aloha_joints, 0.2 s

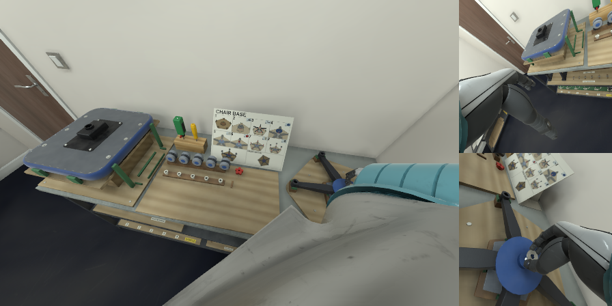R joints -44 38 58 62 98 -60 -76, 73 -692 115, 0 -1 -100, 100 -9 0, 23, tips 16 27 124, 21 64 125, 4 65 125. L joints -8 54 30 129 58 -88 17, 366 422 349, 0 0 -100, -100 0 0, 96, tips 15 12 123, 21 -106 124, 4 -106 125. Torso joints 445. Base. Head -34 48. Camera 95 -44 720, 55 -37 -74, -56 -83 0
[-0.141, 0.944, 0.527, 2.259, 1.004, -1.542, 0.291, 1.00, 0.015, 0.012, 0.123, 0.021, -0.106, 0.124, 0.004, -0.106, 0.125, -0.771, 0.665, 1.009, 1.083, 1.717, -1.041, -1.334, 0.24, 0.016, 0.027, 0.124, 0.021, 0.064, 0.125, 0.004, 0.065, 0.125, 0.445, 0.000, 0.000, 0.000, -0.595, 0.838]

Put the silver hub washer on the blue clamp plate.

[-0.141, 0.944, 0.526, 2.259, 1.004, -1.542, 0.291, 1.00, 0.015, 0.012, 0.123, 0.021, -0.106, 0.124, 0.004, -0.106, 0.125, -0.759, 0.665, 1.002, 1.067, 1.716, -1.039, -1.346, 0.08, 0.017, 0.037, 0.122, 0.021, 0.059, 0.124, 0.005, 0.062, 0.124, 0.445, 0.000, 0.000, 0.000, -0.593, 0.838]
